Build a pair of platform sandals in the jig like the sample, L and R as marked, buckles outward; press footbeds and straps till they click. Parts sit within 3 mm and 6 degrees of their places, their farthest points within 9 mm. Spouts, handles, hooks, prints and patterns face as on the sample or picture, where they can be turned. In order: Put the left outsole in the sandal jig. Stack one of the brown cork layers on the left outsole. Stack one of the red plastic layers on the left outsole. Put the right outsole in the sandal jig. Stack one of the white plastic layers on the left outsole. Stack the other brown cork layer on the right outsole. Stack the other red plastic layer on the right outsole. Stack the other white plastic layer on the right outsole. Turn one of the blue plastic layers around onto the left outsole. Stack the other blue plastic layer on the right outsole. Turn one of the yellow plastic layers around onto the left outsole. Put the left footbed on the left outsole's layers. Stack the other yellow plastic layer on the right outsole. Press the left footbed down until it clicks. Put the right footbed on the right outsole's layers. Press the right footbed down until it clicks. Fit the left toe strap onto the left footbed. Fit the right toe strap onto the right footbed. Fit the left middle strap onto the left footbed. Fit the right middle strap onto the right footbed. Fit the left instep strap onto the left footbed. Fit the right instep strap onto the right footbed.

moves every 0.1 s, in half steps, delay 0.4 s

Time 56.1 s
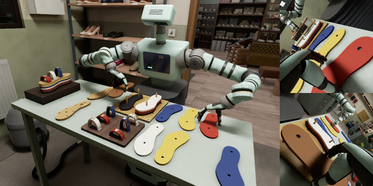C524 R482594481499600496587499452066t513500604i518577605m504581605e411572542 L589613431497600496587501451080t513507604i518415605m503414605e653571476

hold
hold
hold
Rt501512501
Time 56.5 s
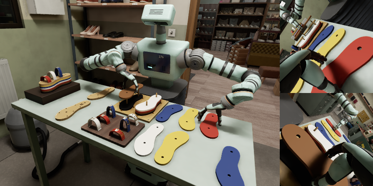C524 R490596482499600496587499452066t513500604i518577605m504581605e414575536 L589613431497600496587501451080t513507604i518415605m503414605e653570476

R499498503
R497500504
hold
R497496502
hold
R499498503
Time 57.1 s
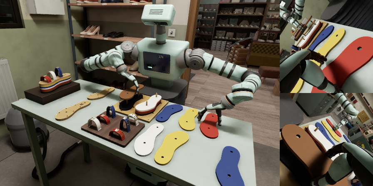C524 R489597482499600495588498452066t513500605i518577605m504581605e414575536 L589613431497600496587501451080t513507604i518415605m503414605e653570476

L499498503
R499502503499500503500 L502506503
R498506501 L502514503
R498508501499498503500 L501514502
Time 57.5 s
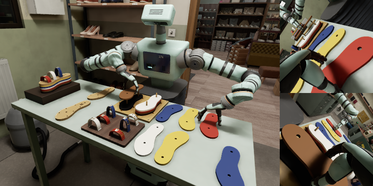C524 R489597482499600495588498452066t513500605i518577605m504581605e414575537 L589613431497600496587501451080t513507604i518415605m503414605e653570476

R499508503 L499508503
R499512503 L499502503
R499516503
R501520502 L499500503
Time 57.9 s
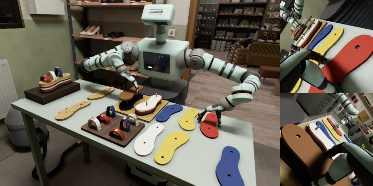C524 R489599482497600495588500452066t513500605i518577605m504581605e414576537 L589616431497600496587501451080t513507604i518415605m503414605e652572477

R501524502
R499526503
R499526503
R499526503
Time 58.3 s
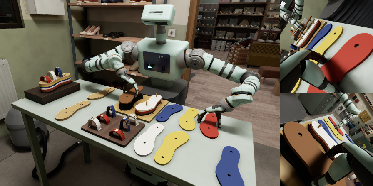C524 R489602482497600495588500452066t513500605i518577605m503580605e415579538 L589616431497600496587501451080t513507604i518415605m503414605e652573477

R499524503
R499512503
hold
hold
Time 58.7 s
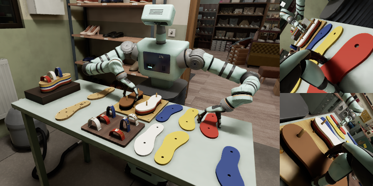C524 R489609482497600495588500452066t513500605i518577605m503580605e416583540 L589616431496600496587501451080t513507604i518415605m503414605e652573477

R501498502t500509501i499494501m500496500 Lt500497500i500503500m500503500
R501500502t500503500i500498500m500499500 L498502501t500494500i500506500m500505500
Rt500499500i500501500m500501500
R498496501t500499500i500502500m500502500 Lt500494500i500505500m500506500
R498482501t500498500i500502500m500502500 Lt500493500i500506500m500506500
R494468506t500498500i500502500m500503500e494486497 Lt500493500i500506500m500506500
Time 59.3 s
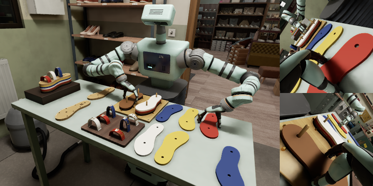C524 R489611482497600495588500452066t513500605i517577605m503580605e416585540 L589616431496600496587501451078t513506604i518417605m503415605e652573477

R472470520t500495500i500507500m500505500 Lt500493500i500506500m500506500
R447478537m500503500 L501500502t500498500i500507500m500501500
R429484549m500501500 L500490504i500502501m500500501
R420490554 L498476505t500493501i500504501m500502501
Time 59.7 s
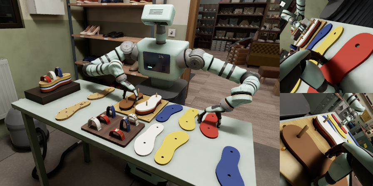C524 R488609482497600495588500452070t513498605i517579605m503583605e415583540 L588616431497600496587501451068t513502604i517421605m503420605e652573476

R418494558502500499500e480466612 L489454509t500488501i500506501m500504501
R418498558 L475442516t500485501i500509500m500506500
R416500559 L451440527
R415502557 L431446536t500487500
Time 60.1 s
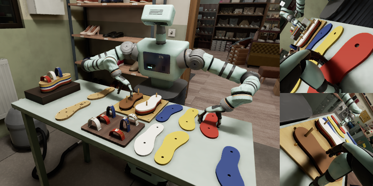C524 R474604492497600495588500452080t513493604i518586605m503586605e408576558 L588614431497600496587501451067t513501604i518423605m503420605e653571476

R419506555502500499500e513454589 L419456543
R424510552e517464575 L414466546e476480458
R440518541 L412472547e471486452
R460524527 L410478548
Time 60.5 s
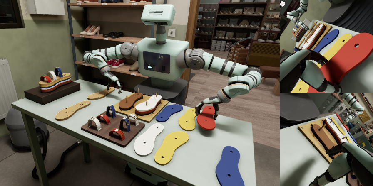C524 R456604504498600495588499452080t513493604i517586605m503586605e408565582 L578602436498600496587500451064t513499604i518424605m503421605e652564472

R478524514 L410482548
R495520507 L408486549
R502510503 L408488549
R501500502 L408488549e413548432
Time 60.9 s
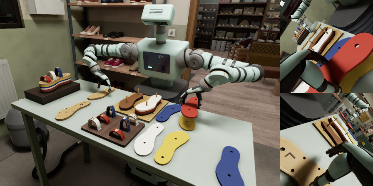C524 R443608512499600495588499453080t513493604i517586605m503586605e411561595 L561597445498600496587500451064t513499604i518424605m503421605e645559462

L407490550502502503500
L407492550
L408494549
L407494550499500503500
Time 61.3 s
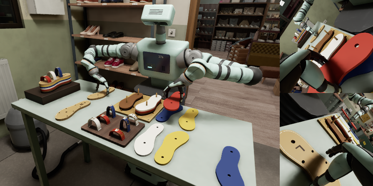C524 R442611513499600496588499453080t513493604i517586605m503586605e412562595 L541594455498600496587500452064t513499604i518424605m503421605e630564447

L408496549
L408498549e379522481
L409500551e381522493
L413500549e391514502
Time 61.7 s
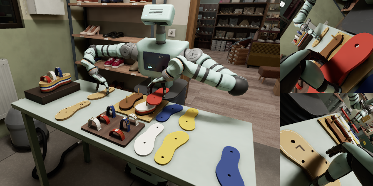C524 R442611513499600496588499452080t513493604i517586605m503586605e412562595 L521593466498600497587500451064t513499604i518424605m503421605e605570436

L429502540e413512508
L446508530e437514510
L467510519
L485510511
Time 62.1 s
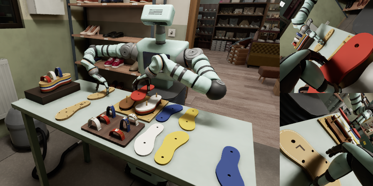C524 R441611513499600496588499452080t513493604i517586605m503586605e412562596 L500594476498600496587500451064t513499604i518424605m503421605e579572433

L496506505
hold
hold
hold
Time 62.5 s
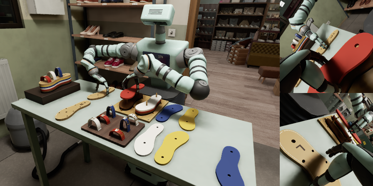C524 R441611513499600496588499452080t513493604i517586605m503586605e412562596 L490596482497600496587500451064t513499604i518424605m503421605e570575435

hold
Lt501486500i499508500
R504496500 L504498500
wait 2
L503496501
